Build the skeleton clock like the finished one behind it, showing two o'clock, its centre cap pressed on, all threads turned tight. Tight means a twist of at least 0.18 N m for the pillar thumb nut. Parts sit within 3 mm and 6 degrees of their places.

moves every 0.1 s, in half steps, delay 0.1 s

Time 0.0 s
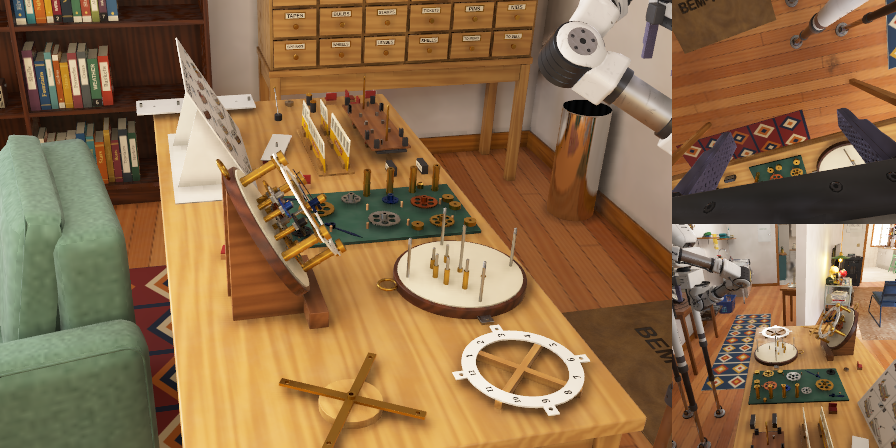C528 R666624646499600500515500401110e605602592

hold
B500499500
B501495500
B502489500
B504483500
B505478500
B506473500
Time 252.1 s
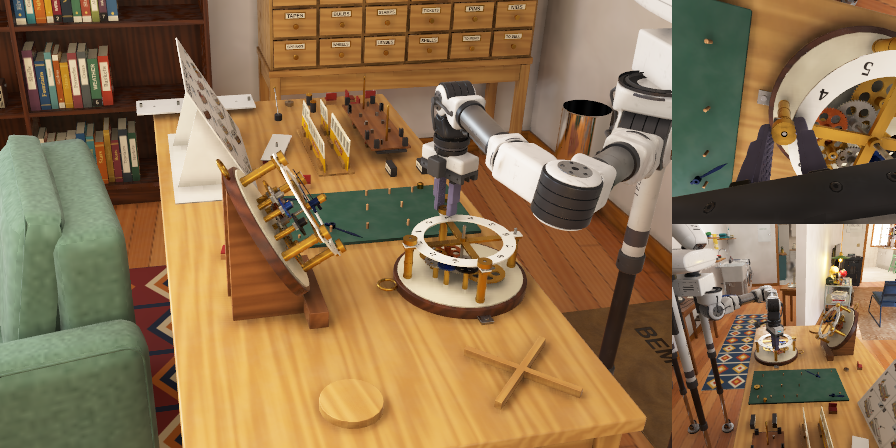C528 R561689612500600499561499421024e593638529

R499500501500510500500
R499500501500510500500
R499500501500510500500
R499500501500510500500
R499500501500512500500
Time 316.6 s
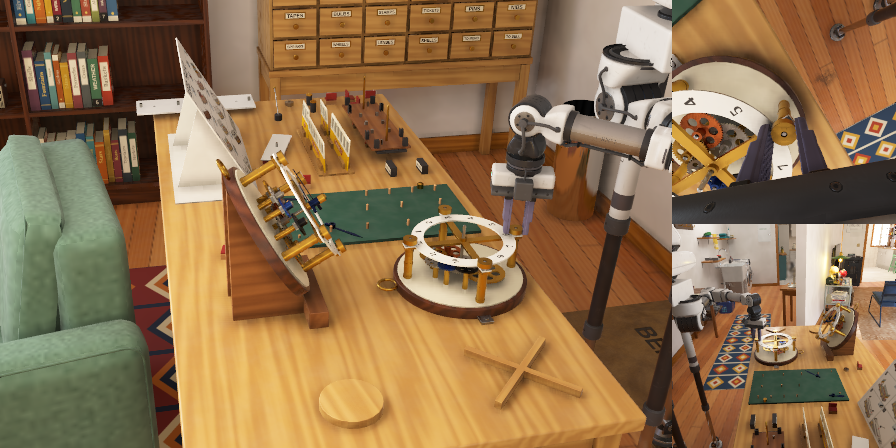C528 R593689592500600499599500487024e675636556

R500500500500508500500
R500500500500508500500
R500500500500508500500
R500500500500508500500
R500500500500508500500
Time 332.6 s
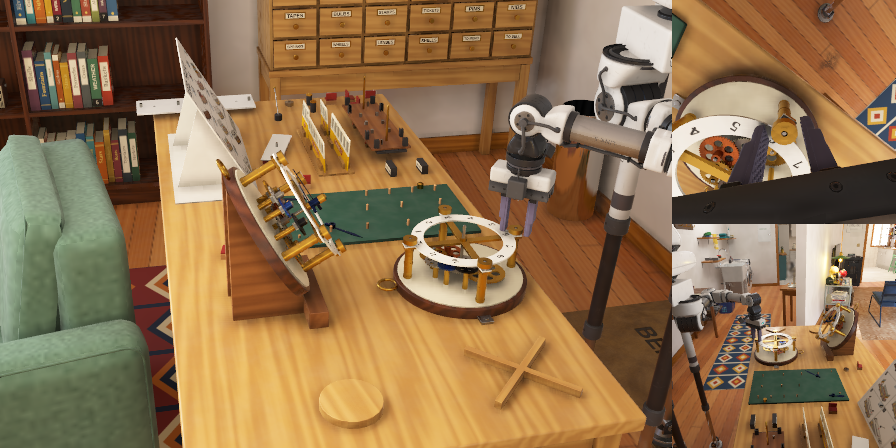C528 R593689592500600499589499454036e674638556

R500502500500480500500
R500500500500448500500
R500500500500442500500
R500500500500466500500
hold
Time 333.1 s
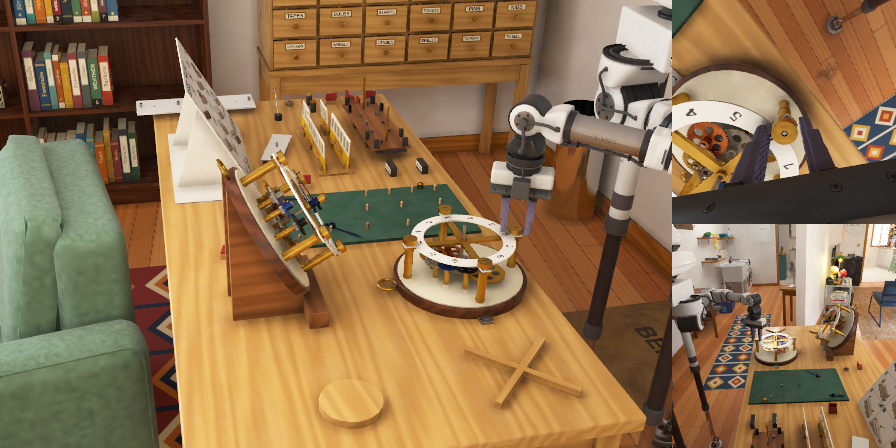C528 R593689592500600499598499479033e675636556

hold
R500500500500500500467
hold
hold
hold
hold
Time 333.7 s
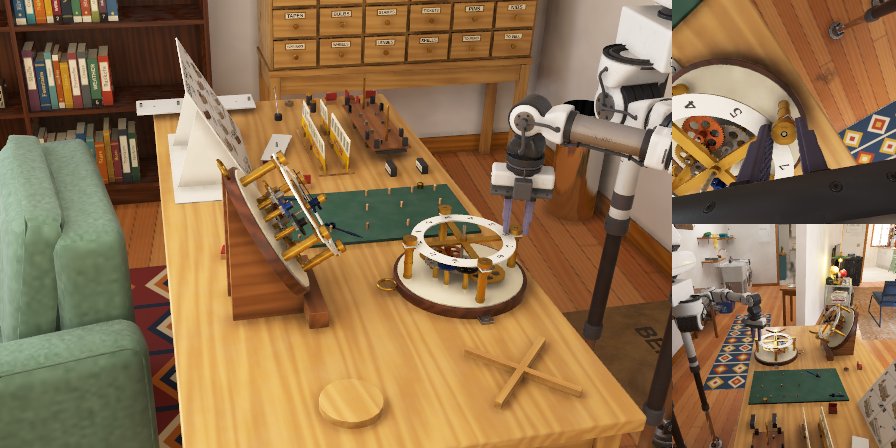C528 R593689592501600499599499484024e675636556

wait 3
R500500500500502500500
R500500500500504500500
R500500500500506500500
R500500500500508500500
R500500500500508500500
R500500500500508500500
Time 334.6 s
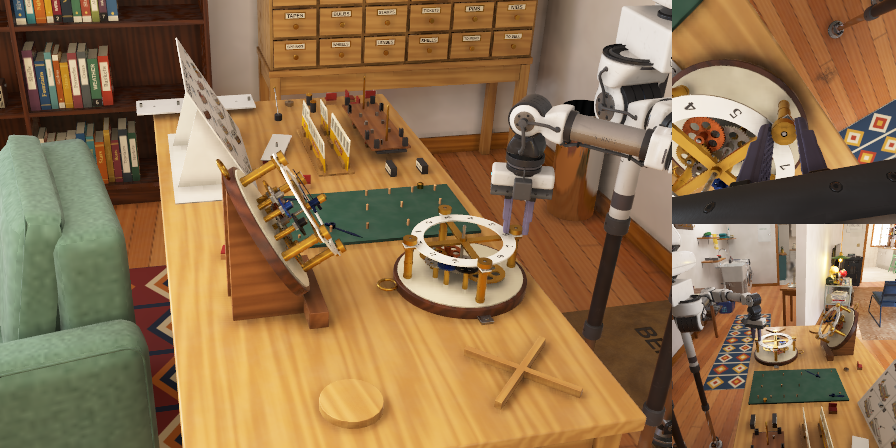C528 R593689592501600499598499482024e675636556

R500500500500508500500
R500500500500510500500
R500500500500510500500
R500500500500508500500
R500500500500508500500
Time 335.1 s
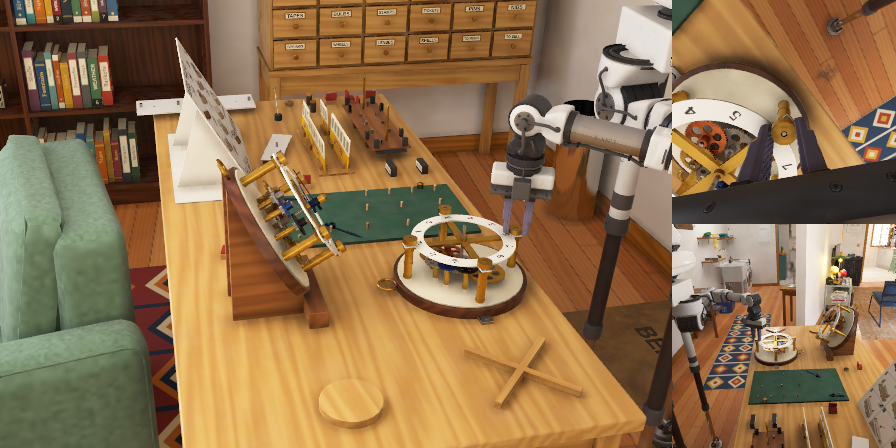C528 R593689592501600499597499477024e675636556

hold
R500500500500506500500
R500500500500508500500
R500500500500508500500
R500500500500506500500
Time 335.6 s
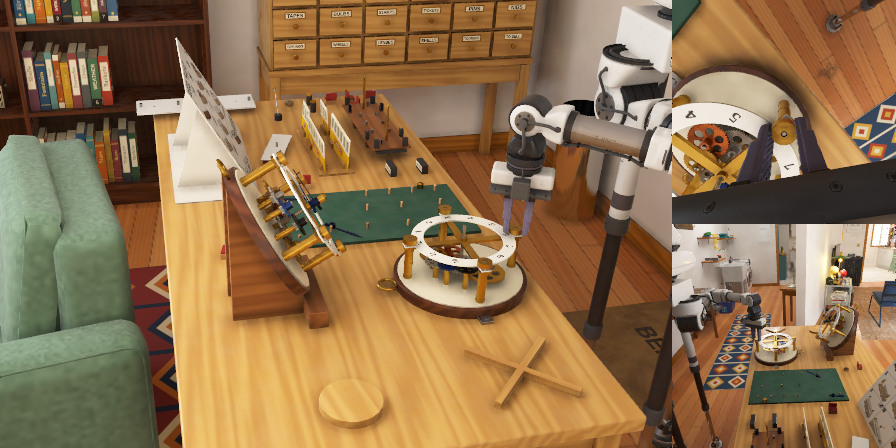C528 R593689592500600499596499473024e675637556

R500500500500506500500
R500500500500506500500
R500500500500506500500
R500500500500506500500
R500500500500508500500
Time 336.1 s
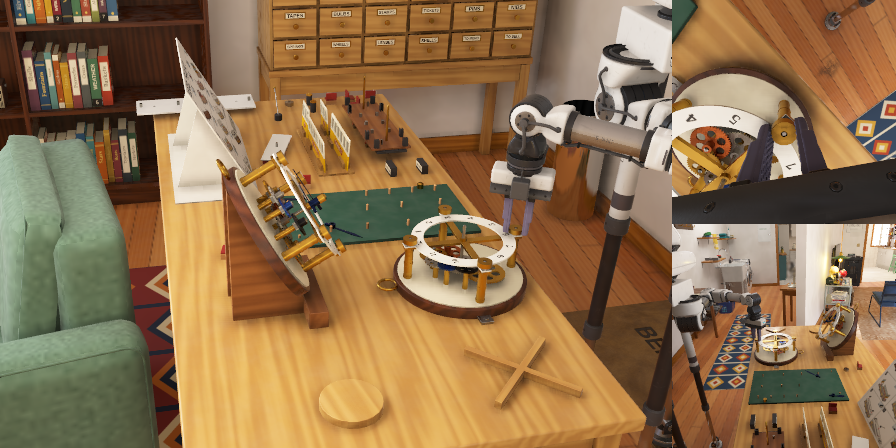C528 R593689592500600499595500469024e675637556

hold
R500500500500504500500
R500500500500506500500
hold
R500500500500506500500
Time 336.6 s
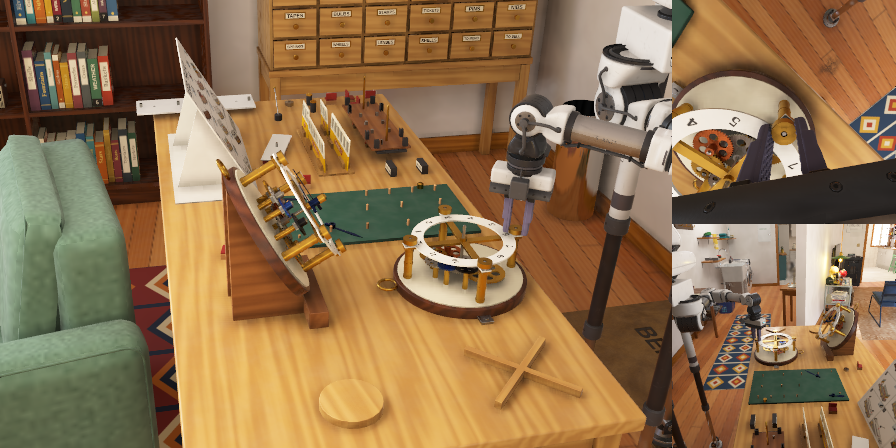C528 R593689592500600499593500464024e675637556

R500500500500506500500
R500500500500506500500
R500500500500506500500
R500500500500506500500
R500500500500506500500
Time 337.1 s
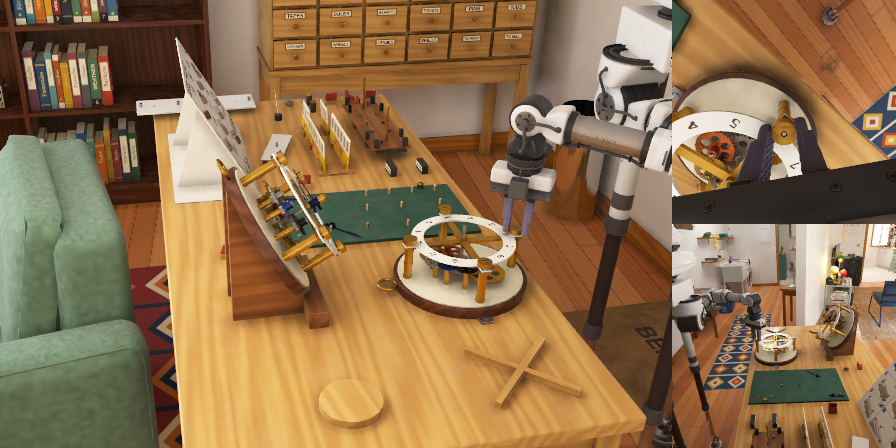C528 R593689592500600499592500461024e675637556

R500500500500508500500
R500500500500508500500
R500500500500506500500
R500500500500506500500
R500500500500508500500
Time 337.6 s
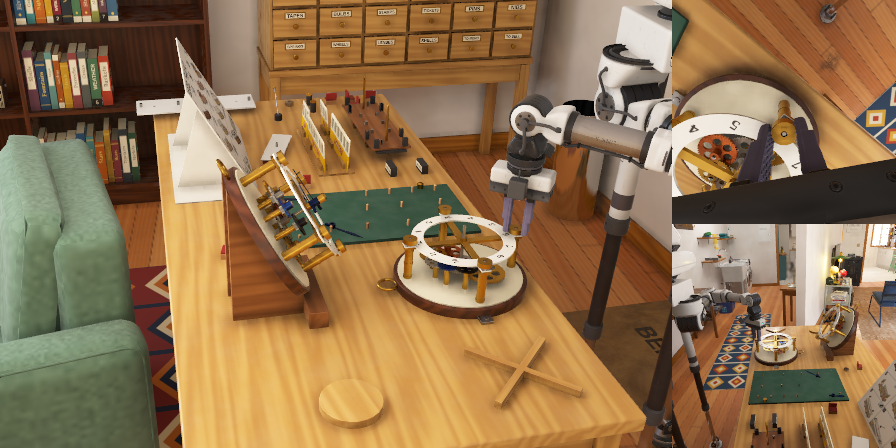C528 R593689592500600499590500457024e675638556

hold
R500500500500506500500
R500500500500508500500
hold
hold
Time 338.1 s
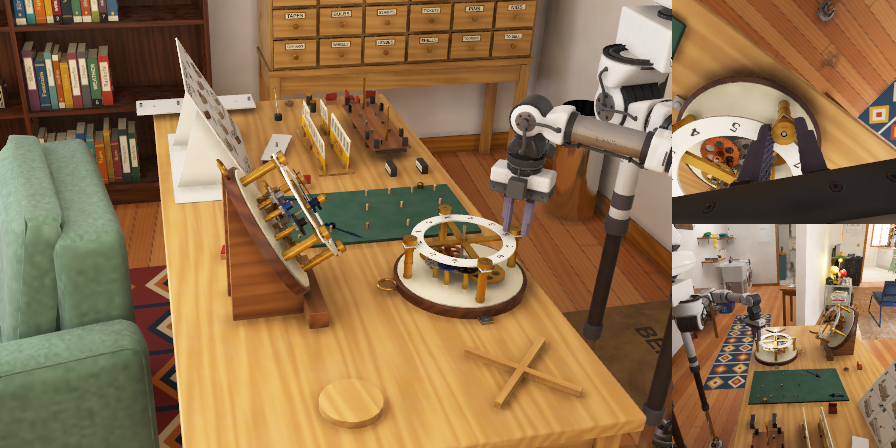C528 R593689592500600499588500453024e675638556

R500500500500516500500
R500500500500530500500
R500500500499536499500
R499500501500536497500
R499500501501536499500e497514497
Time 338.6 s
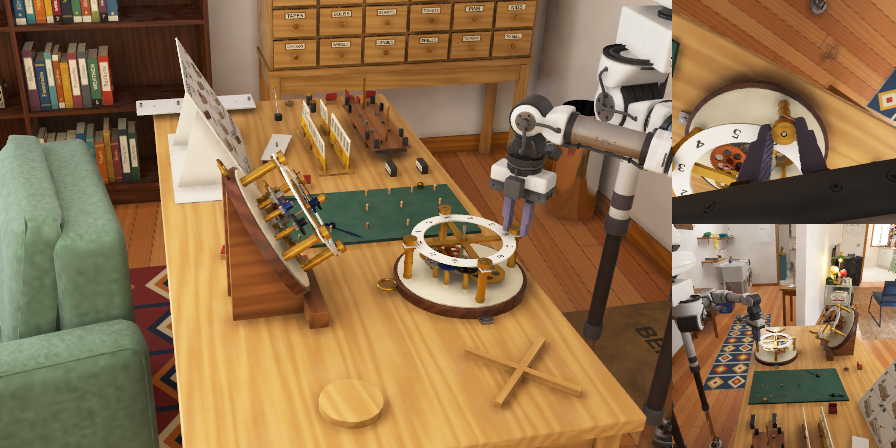C528 R593689592500600499578499438024e675638556

R500500500500536500500
R500500500499536501500
R499500501500534500500
R499500501500522500500
hold
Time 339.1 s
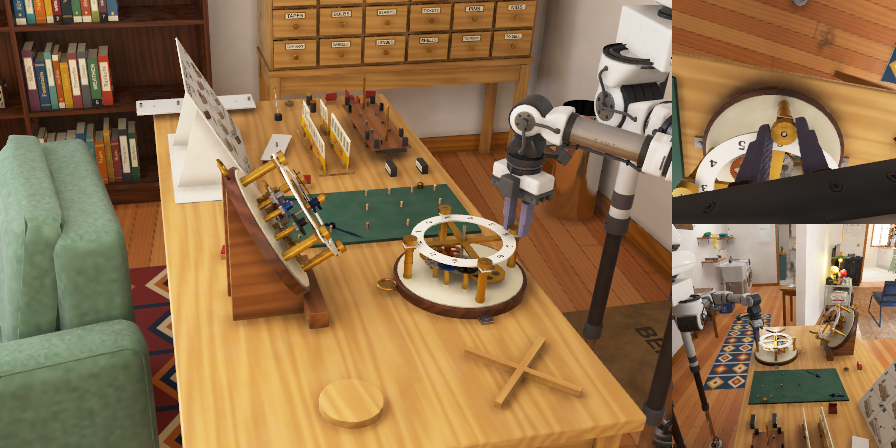C528 R593689592500600499557499418026e674641556

hold
R499500501500502500510
hold
hold
hold
hold
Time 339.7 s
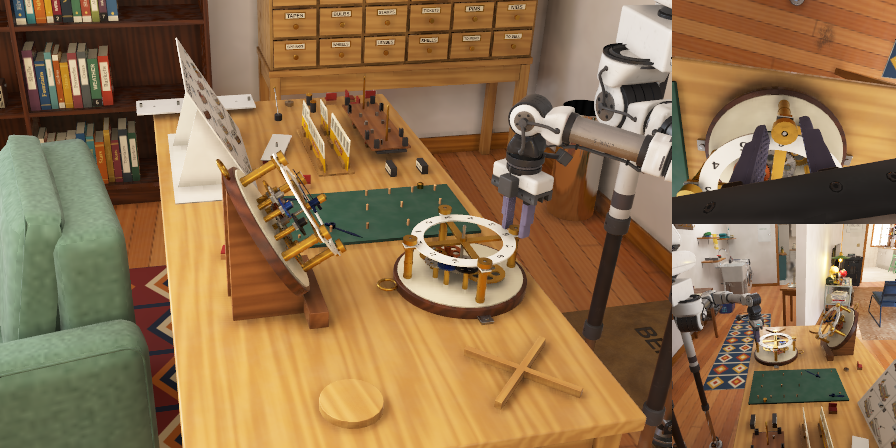C528 R593689592500600499556499417036e674641556

hold
R500478500
R494458506500496500489
R472452526500478500500
R447462546500458500500
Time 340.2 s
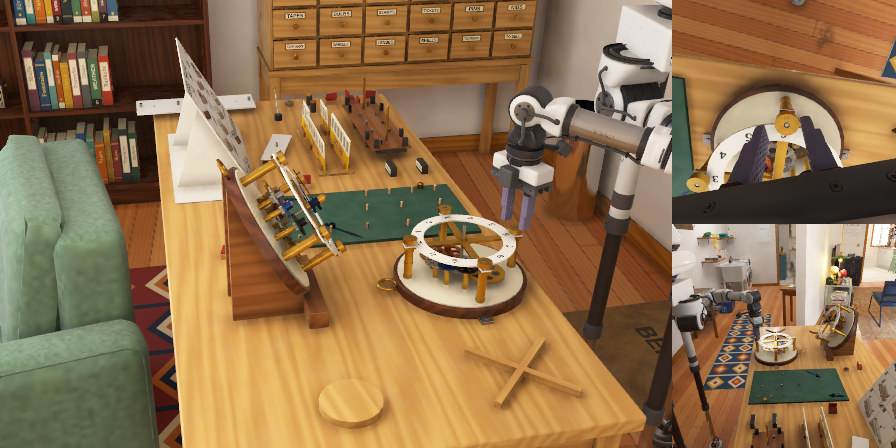C528 R592684593500600499558499418036e673638556

R428482564500442500500
R421502571500436500500
R418514574501434501500
R417518573501434501500
R415518574500434503500
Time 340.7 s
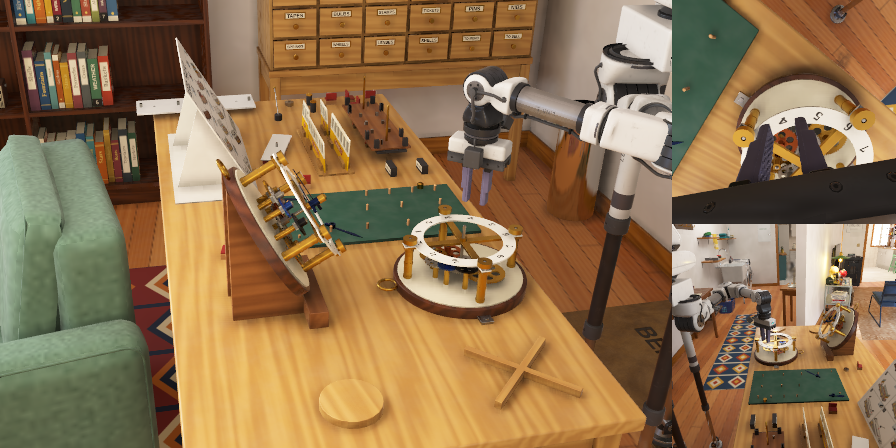C528 R573682610501600499591499458025e646628555

R414516573499434501500
R414516570500434503500
R412518568501434501500
R411518567501434501500
R410518566500434503500
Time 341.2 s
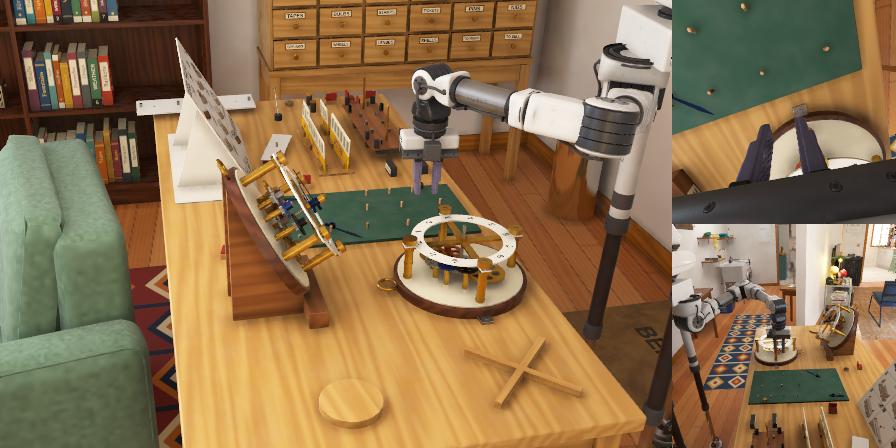C528 R550686628501600499599499515025e616624564

R411518564500434503500
R409518563499434501500
R407518560500434500500
R405516559500434503500
R405516556500434503500
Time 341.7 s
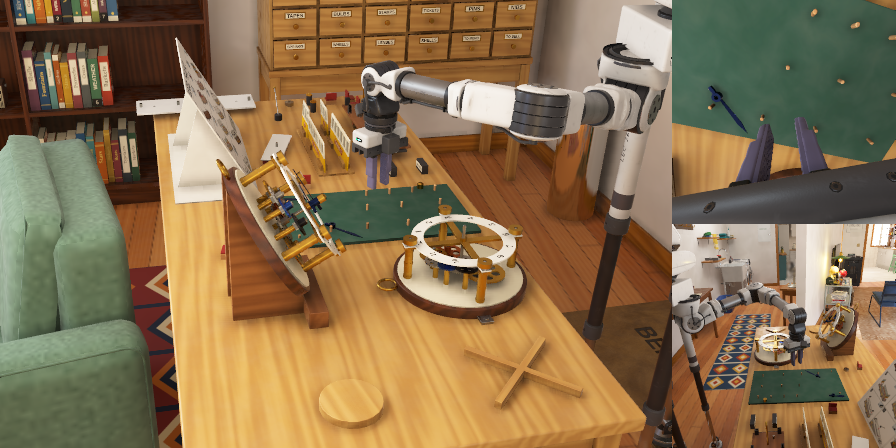C528 R524691646501600499570500572025e588625584

R405518556500434503500
R404518555500434503500
R402518553500434503500
R405520550501436501500
R412524546501440501500
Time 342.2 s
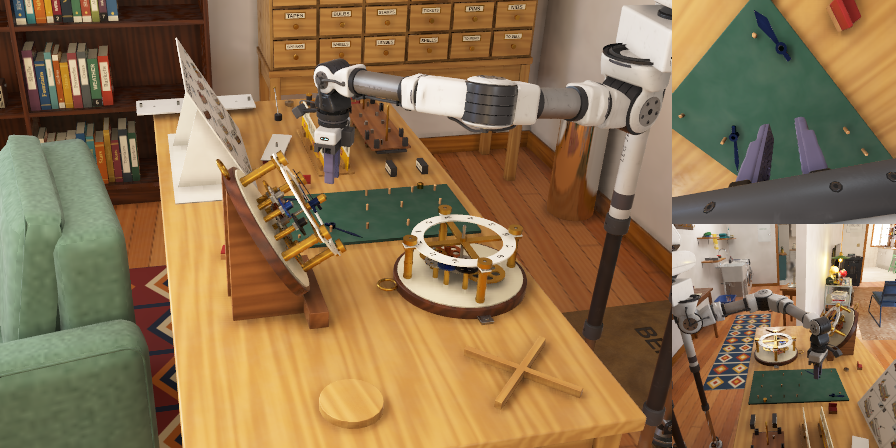C528 R500696660501600500518500598025e572629607

R426528537500448503500
R443530528499458501500
R466530515500474500500
R485530505500488500500
R494520497
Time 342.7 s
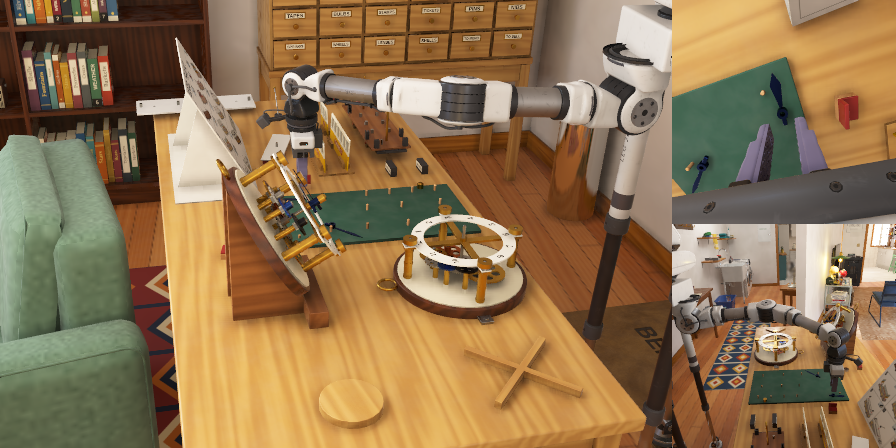C528 R487703667501600500487500599025e565636624

hold
hold
hold
R501518499
R501534499
R501540499500502500500
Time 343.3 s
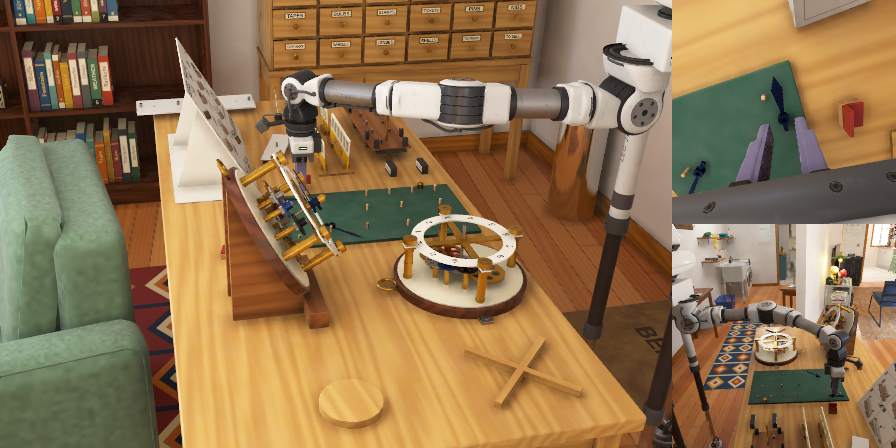C528 R487705666500600500487500599025e565637624

R500530500
R500518500
hold
R500500500
R501500501500500500475
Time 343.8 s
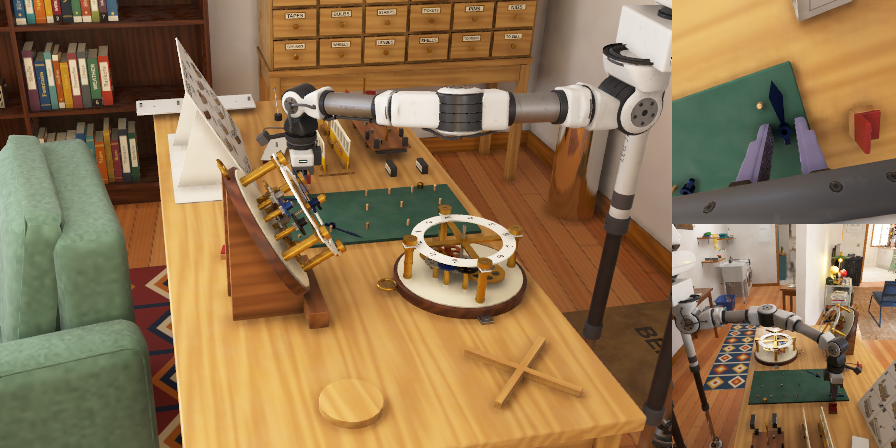C528 R487712666500600500488500599025e565640624

hold
hold
hold
hold
hold
hold
